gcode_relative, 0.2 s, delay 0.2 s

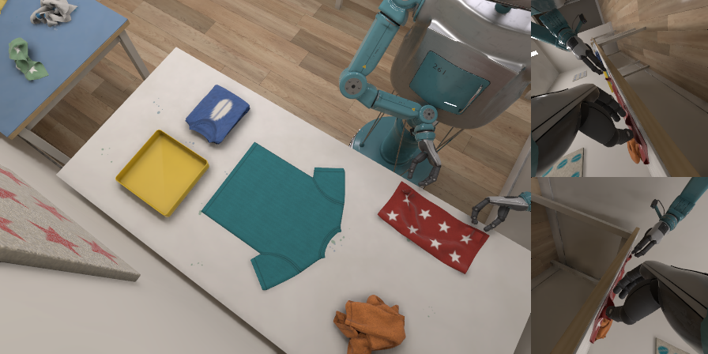R 365 109 22, 91 0 -41, 1 100 3, 27, tips 15 26 124, 21 68 126, 4 68 125. L 377 360 23, 91 0 -41, -2 100 -4, 27, tips 15 -26 125, 21 -68 126, 4 -68 126. Base. Camera 989 -15 1196, -25 -25 -94, -62 79 -5

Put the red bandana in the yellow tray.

T1 G91 G1 X3.2 Y-1.2 Z10.5 A0.6 B2.3 C-0.4 S30.2
T1 M100 (thumb) 0.0 -0.9 -0.3
T2 G91 G1 X4.5 Y-3.6 Z15.1 A-1.2 B3.3 C0.8 S31.0
T2 M100 (thumb) -0.5 1.6 -0.3
T2 M100 (index) 0.0 -1.3 0.0
T2 M100 (middle) 0.0 -1.2 0.0
